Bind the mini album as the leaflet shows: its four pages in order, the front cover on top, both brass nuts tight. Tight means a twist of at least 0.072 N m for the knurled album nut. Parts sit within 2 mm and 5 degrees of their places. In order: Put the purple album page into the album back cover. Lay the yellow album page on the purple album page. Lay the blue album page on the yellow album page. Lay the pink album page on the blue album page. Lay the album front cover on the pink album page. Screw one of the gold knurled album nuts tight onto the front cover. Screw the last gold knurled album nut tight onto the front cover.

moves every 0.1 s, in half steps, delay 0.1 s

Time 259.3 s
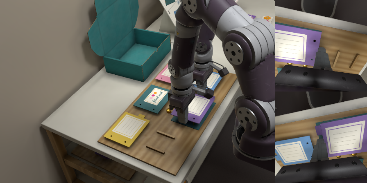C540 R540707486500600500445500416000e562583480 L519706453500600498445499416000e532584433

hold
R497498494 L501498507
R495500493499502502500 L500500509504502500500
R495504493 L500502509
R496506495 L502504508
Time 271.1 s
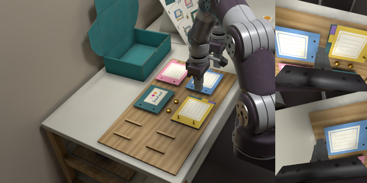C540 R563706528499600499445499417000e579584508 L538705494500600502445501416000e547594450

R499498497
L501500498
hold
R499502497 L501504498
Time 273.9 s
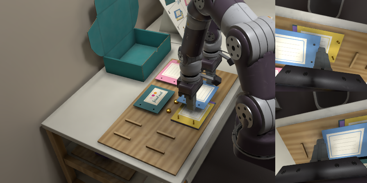C540 R549706495502600501445502417000e566581487 L526705464500600500445500417000e538585437

R466496421 L474496440
R472498439497500505500 L483496456
R479498459 L490498474
R486500476 L496502491
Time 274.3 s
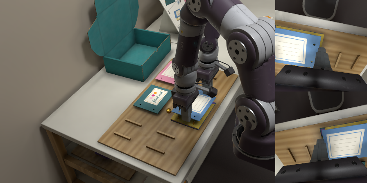C540 R545706484502600501445502417000e563581479 L521705453500600500445499417000e534583431

R489504487 L502504501
L503504506
hold
hold
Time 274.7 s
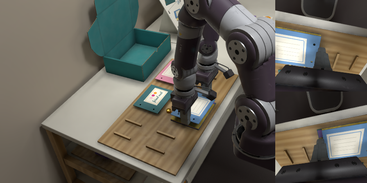C540 R544707483502600500445501417000e562582479 L520706452500600499445499417000e534584432

R493498492 L505496507
hold
R491498495
R488498498498496503500 L504498509503498499500
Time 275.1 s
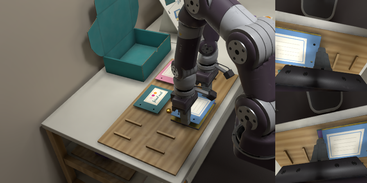C540 R545707483501600500445501417000e562582478 L521706452500600499445499417000e534584432

R489500496 L504502509
R491504495 L504504509
R492506493 L504506509
R492506493 L504506509
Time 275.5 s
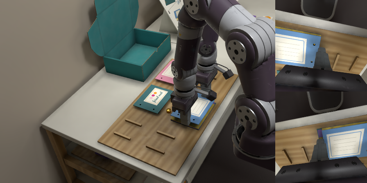C540 R544708484502600500446501416000e561583479 L521708452499600498445498416000e533585433

R492506493 L504508509
R492508493 L504508509
R492510493 L504508509
R492508493 L502506508
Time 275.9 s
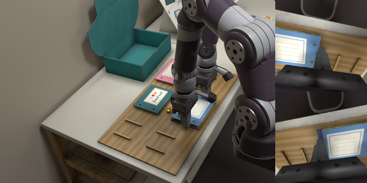C540 R544711484502600500446501416000e560585479 L521710452499600498445498416000e533587434

R492504493 L505504507
L505500507
hold
hold
R498496499 L502496501
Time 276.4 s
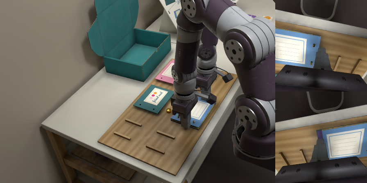C540 R544712484501600500446501416000e559586480 L521711452499600498445498416000e532587434

R503494502 L500494496
R506486501 L501486494
R503478502 L499478497
R499476506 L499476506
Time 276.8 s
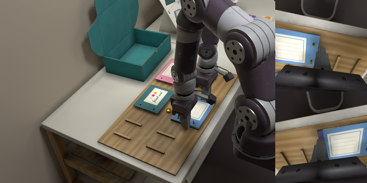C540 R544711484500600500446500416000e560585480 L520710451500600500445500416000e532586433

R497478514 L498480515
R492484535 L495486534
R489492556 L489490553
R484496578 L483496575
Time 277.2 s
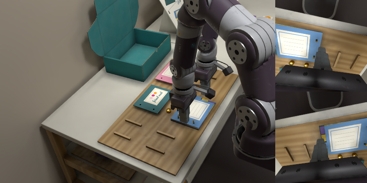C540 R543706488500600499446499416000e563582482 L520705455500600500445500416000e533584432

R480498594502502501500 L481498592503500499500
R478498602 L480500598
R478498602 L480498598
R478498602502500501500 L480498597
